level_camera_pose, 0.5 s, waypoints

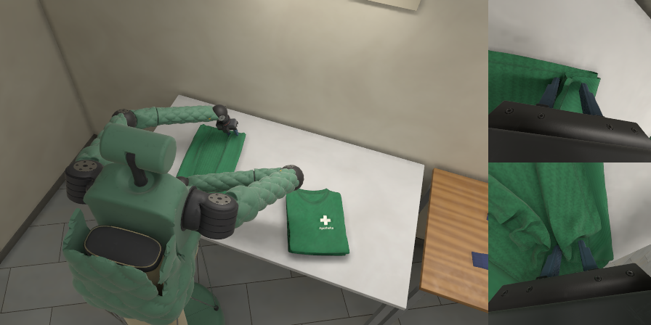R -189 1759 1018, 30 95 -8, 88 -31 -35, 33. L -20 1764 1533, 34 93 12, 92 -31 -24, 40. Base. Camera 2609, 2 80 60, 100 -2 0
R453940504530595492588469465033 L495941633534593512592469476040 B500500500

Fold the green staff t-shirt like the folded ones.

R450931505529595492588470465033 L492932632535593512592469476040
